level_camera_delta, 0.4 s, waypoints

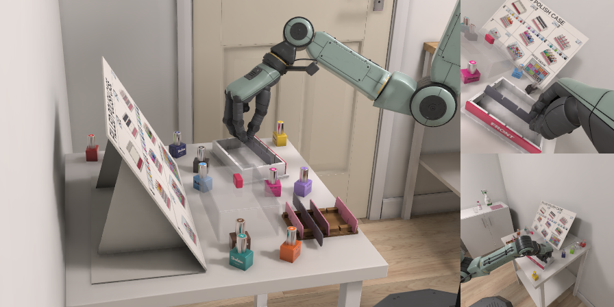R 47 575 1359, -5 100 -5, -91 -7 -40, 0, tips 20 48 148, 31 65 150, 9 65 150, -13 51 67. Base. Camera 632, 1 42 91, 100 -2 0

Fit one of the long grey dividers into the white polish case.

R500504500500500500500t501512496i499495498m499495498r500500500 B499500500
